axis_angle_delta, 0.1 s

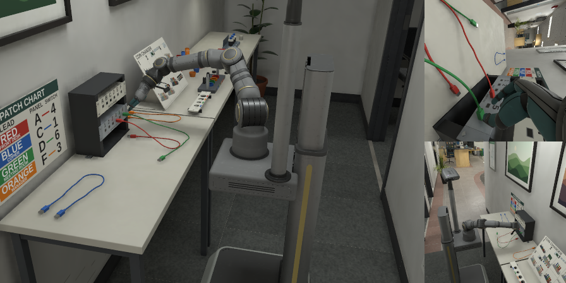R 580 -130 128, 62 0 -79, 0 100 0, 13, tips 13 22 104, 12 58 105, 5 36 62. Base. Camera -102 1437 797, 19 -88 -44, -98 -22 2

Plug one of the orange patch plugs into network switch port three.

position: -2.3 0.0 2.5; rotation: 0.26 0.32 -0.91 6.0; gripper: 1.5; thumb: 0.0 -0.2 0.0; index: 0.0 0.1 0.0; middle: 0.0 0.0 0.0
base: 0.0 0.0 0.0
